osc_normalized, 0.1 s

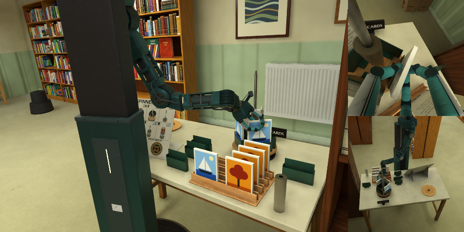R 227 -524 892, 29 -64 -71, -93 -36 -5, 5, tips 0 -17 153, 7 4 149, -7 4 149. Base. Camera -884 -548 1333, 88 34 -32, 33 -94 -8

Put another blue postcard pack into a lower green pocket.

[-0.007, 0.048, 0.000, 0.001, 0.001, -0.149, 1.00, 0.000, 0.000, 0.000, 0.000, 0.000, 0.000, 0.000, 0.000, 0.000, 0.000, 0.000, 0.000]
